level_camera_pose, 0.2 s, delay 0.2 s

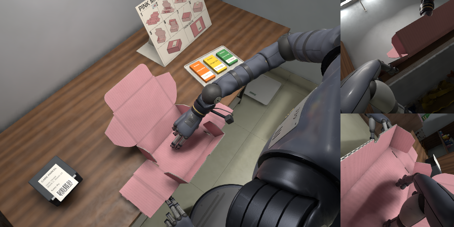R 37 850 465, -23 96 14, -61 -2 -79, 86, tips 15 -4 124, 24 96 125, 6 98 125, -10 40 66, -22 39 60. L -4 927 213, -48 51 71, 29 86 -42, 93, tips 15 9 124, 23 -98 127, 6 -101 126, -10 -41 66, -21 -39 59. Base. Camera 1648, -1 83 56, 100 2 0
R509713366477596514439498421086t500500500i500500500m500500500r500500500l500500500 L499732303452551571529586458093t500500500i500500500m500500500r500500500l500500500 B500500500

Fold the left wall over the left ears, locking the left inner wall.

R510717368480597516439501421070t504506502i501490502l500499500 L497716301446563555544577455094i500495499m500498499l501500499
